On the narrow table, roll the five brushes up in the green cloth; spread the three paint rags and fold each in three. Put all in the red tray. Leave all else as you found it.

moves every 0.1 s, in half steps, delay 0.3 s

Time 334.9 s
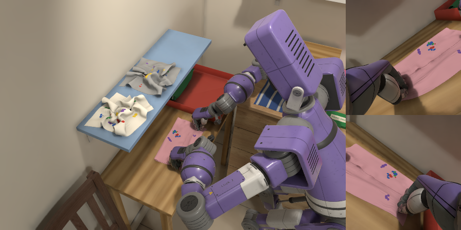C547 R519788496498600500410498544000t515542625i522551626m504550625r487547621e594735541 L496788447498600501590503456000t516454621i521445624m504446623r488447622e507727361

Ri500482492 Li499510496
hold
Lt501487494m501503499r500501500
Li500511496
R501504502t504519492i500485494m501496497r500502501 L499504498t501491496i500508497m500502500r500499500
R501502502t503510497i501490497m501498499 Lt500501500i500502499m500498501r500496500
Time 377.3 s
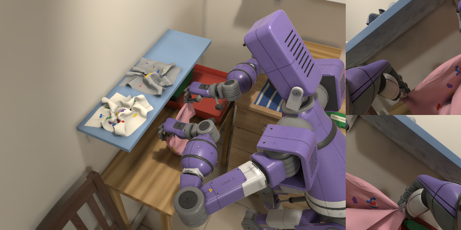C547 R506750503459589521421454541000t515546622i522555626m504554625r488550622e592729543 L482750457458588521579547460000t512456624i523454624m504446627r487453621e504721362

hold
hold
hold
hold
R498504501 L498502501
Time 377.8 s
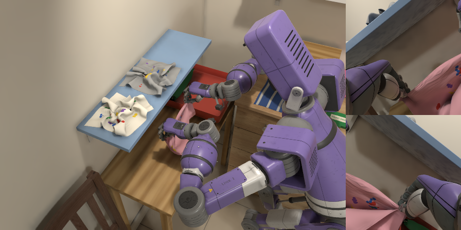C547 R506750503459588521421453541000t515546622i522555626m504554625r488550622e592729543 L482750457458588521579547460000t512456624i523454624m504446627r487453621e504721362

R488520507497500495500 L487518506497500495500
R477536512494500490500 L476536510494500487500
R472542515494500487500 L471544513493500485500
R470544516493500485500 L471544513494500487500
R470546516492498486500e491502494 L471544513493500488500
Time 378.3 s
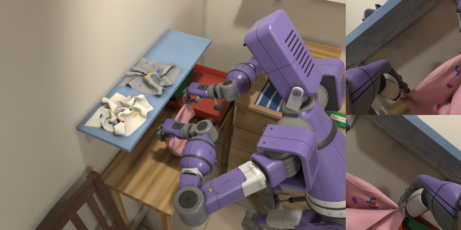C547 R505752504460589521421455541000t515546622i522555626m504554625r488550622e592730542 L481752457459589520579545460000t512456624i523454624m504446627r487453621e504721363

R470546516492498486500 L469544514492500486500
R468548517493500485500 L467548518492500484500
R464548517492500484500 L464550517491500482500e491502527
R462548518490500483500 L461548517491500482500
R460546520490500483500 L461546517492500484500
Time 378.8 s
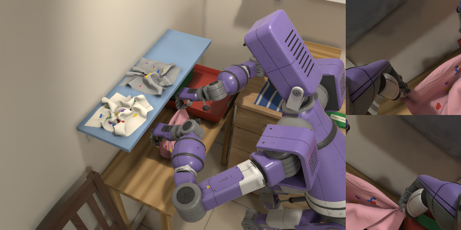C547 R497765508473595514415470544000t515546622i522555626m504554625r488550622e589732540 L473765462473595513585530457000t512456624i523454624m504446627r487453621e503724368

R463546520491500482500 L462546518492500484500
R467540518492500484500r500499500 L465542516492502484500
R472534515493500488500 L471532513494502487500
R477526512495500491500e479496485 L475522513495500491500
R478522511497500495500e480494486 L478518511496500493500
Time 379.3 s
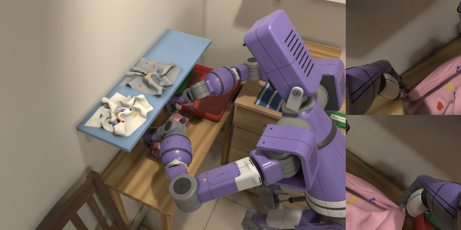C547 R488778513490599505412489545000t515546622i522554625m504554625r488550622e582733535 L464779466489599505589512455000t512456624i523454624m504445627r487453621e501726376

R478520511497500495500 L479518508497500495500
R482520509498500492500 L481516507497500495500
R485514509499500494500 L484512508499500494500
R490508506 L489506505500500496500
L497502502499500498500
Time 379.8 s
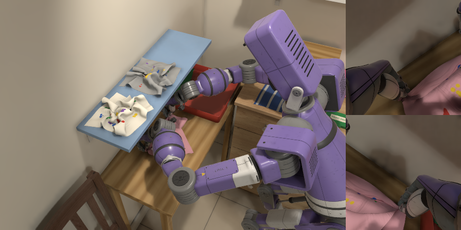C547 R482785515497600501411497546000t515546622i522554625m504554625r488549622e576733531 L458784469497600501589503455000t512455624i523454624m504445627r487453621e500727384

R500500500500500500500
hold
Ri498488495 L499500498
Rt501509496i499491496m500497498r500503500
Rt500498501i500498499m500501500r500506500
R501500502t500491503i500503500m500504501r500508500
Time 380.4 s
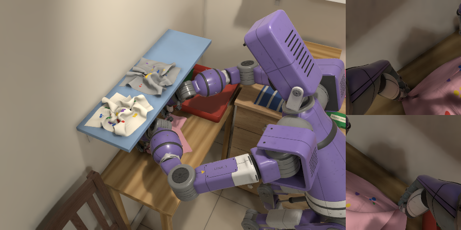C547 R480787516500600500411500546000t515546622i522554625m504554625r488549622e574733529 L456786470500600500589500455000t512455624i523454624m504445627r487453621e500727387

Rt500489503i499504500r500507500
hold
Ri500503500m500502500r500503500
Rt500496500i500503500m500503500r500504500
Ri500503500r500503500
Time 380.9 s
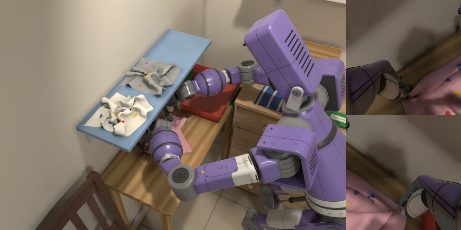C547 R480787517500600500411500546005t515537624i521557625m504557625r488557622e574733529 L456786470500600500589500455000t512455624i523454624m504445627r487453621e500727387

hold
Rt500498500i500502500m500502500r500502500
Rt500497500i500503500m500504500r500503500
Rt500497500i500503500r500503500
hold
R500498500t500498500i500502500m500502500r500502500
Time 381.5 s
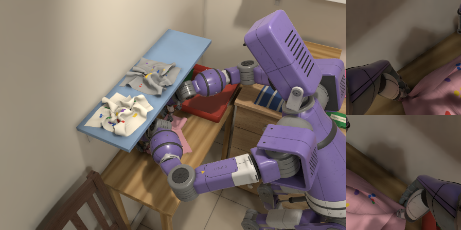C547 R480787517500600500411500546014t515532625i521561625m504561625r488562622e574733529 L456786470500600500589500455000t512455624i523454624m504445627r487453621e500727387

R499490498t500498500i500502500
R497482495t500498500i500502500m500502500r500502500
R496476493t500498500i500502500m500502500r500502500
R497474495
R498482497
